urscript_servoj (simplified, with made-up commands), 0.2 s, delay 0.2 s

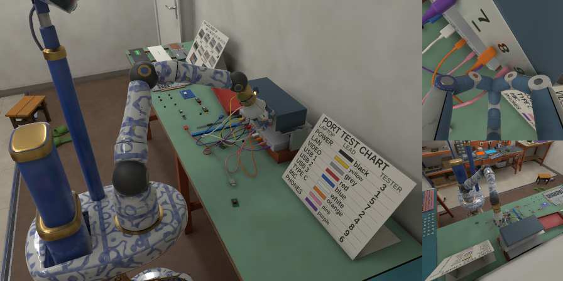R joints -71 48 -76 96 59 46 46, 619 183 976, 50 2 -86, 35 -92 19, 0, tips 0 -7 134, 6 4 132, -7 7 135. Torso joints 474. Base. Camera 27 -838 1722, 27 77 -57, 94 -35 -3
servoj([-1.2368, 0.8421, -1.3215, 1.6804, 1.0380, 0.8111, 0.8087])
rq_move(255)
set_thumb([0.000, -0.007, 0.134])
set_index([0.006, 0.004, 0.132])
set_middle([-0.007, 0.007, 0.135])
set_torso([0.474])
set_base([0.000, 0.000, 0.0000])

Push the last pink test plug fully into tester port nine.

servoj([-1.2385, 0.8405, -1.3216, 1.6828, 1.0383, 0.8094, 0.8079])
set_thumb([0.000, -0.001, 0.127])
set_index([-0.001, -0.001, 0.124])
set_middle([0.002, -0.002, 0.124])
set_base([0.000, 0.000, -0.0003])
